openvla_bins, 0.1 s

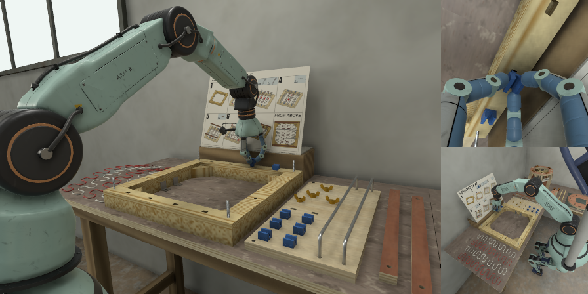R 112 41 978, 15 94 31, 58 -33 74, 19, tips 0 -16 145, 16 9 145, -15 8 146. Base. Camera 283, -4 -98 -18

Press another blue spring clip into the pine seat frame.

128 130 128 128 128 128 7 128 128 128 128 128 128 128 128 128 128 128 128
